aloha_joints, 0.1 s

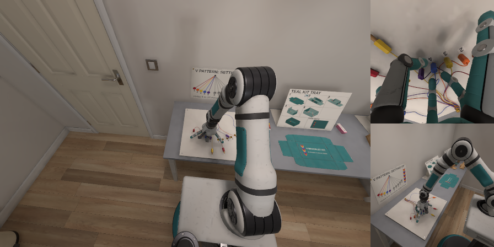R joints -10 43 115 2 18 12, 529 86 855, 7 2 -100, 100 -6 7, 39, tips 0 -28 146, 110 -35 132, 16 22 146, -16 22 146, -111 -36 131. Torso joints 767. Base. Camera 15 195 1703, 58 6 -81, 10 -100 0
[-0.175, 0.746, 2.010, 0.031, 0.307, 0.207, 0.25, 0.000, -0.028, 0.146, 0.110, -0.035, 0.132, 0.016, 0.022, 0.146, -0.016, 0.022, 0.146, -0.111, -0.036, 0.131, 0.767, 0.000, 0.000, 0.000]

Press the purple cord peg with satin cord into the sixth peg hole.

[-0.121, 0.713, 2.005, 0.018, 0.375, 0.068, 0.24, 0.000, -0.028, 0.147, 0.112, -0.037, 0.129, 0.017, 0.022, 0.147, -0.016, 0.023, 0.147, -0.112, -0.036, 0.130, 0.767, 0.000, 0.000, 0.000]
